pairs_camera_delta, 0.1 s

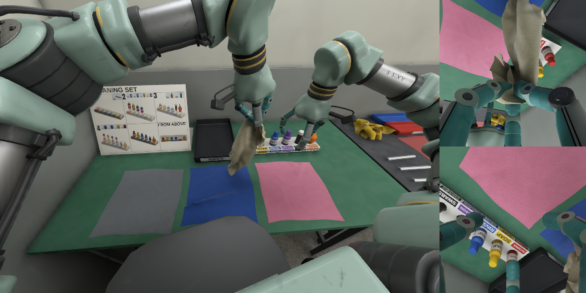R 262 -33 495, 0 69 72, -96 19 -18, 76, tips 0 -46 147, 40 23 147, -40 23 147. L 99 -75 399, 28 53 80, -86 -24 46, 1, tips 0 9 146, 6 -5 145, -8 -4 144. Base. Head -17 43. Camera 506, 0 -73 -68

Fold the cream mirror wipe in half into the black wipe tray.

R: grip=-1 thumb thumb_x=+0 thumb_y=+0 thumb_z=+0 index index_x=+0 index_y=+0 index_z=+0 middle middle_x=+0 middle_y=+0 middle_z=+0 | L: grip=-1 thumb thumb_x=+0 thumb_y=-10 thumb_z=-5 index index_x=-12 index_y=+8 index_z=-8 middle middle_x=+10 middle_y=+6 middle_z=-6 | base forward=+0 left=+0 turn_left=+0.0 | head pan=-0.1 tilt=+0.0
